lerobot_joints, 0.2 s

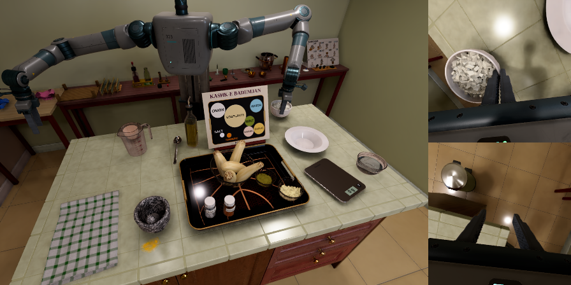R joints 47 79 -51 86 -106 83 -113, 521 -692 154, 7 -14 -99, -88 -48 0, 64. L joints 68 121 -114 129 -109 59 -80, 99 597 73, -15 1 -99, 99 -4 -15, 5. Torso joints 890. Base. Camera 1266 322 777, -76 -10 -65, -12 99 -1
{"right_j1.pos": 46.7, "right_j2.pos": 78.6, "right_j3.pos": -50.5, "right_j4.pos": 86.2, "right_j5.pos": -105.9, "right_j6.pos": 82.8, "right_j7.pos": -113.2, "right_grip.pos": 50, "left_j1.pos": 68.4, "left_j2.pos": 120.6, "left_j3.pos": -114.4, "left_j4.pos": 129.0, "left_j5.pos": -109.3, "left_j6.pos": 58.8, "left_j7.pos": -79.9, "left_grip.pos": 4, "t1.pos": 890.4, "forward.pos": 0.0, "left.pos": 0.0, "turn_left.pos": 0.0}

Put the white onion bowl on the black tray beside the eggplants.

{"right_j1.pos": 46.6, "right_j2.pos": 78.5, "right_j3.pos": -50.5, "right_j4.pos": 86.1, "right_j5.pos": -105.9, "right_j6.pos": 82.7, "right_j7.pos": -113.2, "right_grip.pos": 50, "left_j1.pos": 68.0, "left_j2.pos": 121.8, "left_j3.pos": -103.2, "left_j4.pos": 130.2, "left_j5.pos": -101.3, "left_j6.pos": 67.7, "left_j7.pos": -82.4, "left_grip.pos": 0, "t1.pos": 891.0, "forward.pos": 0.1, "left.pos": 0.0, "turn_left.pos": 0.0}
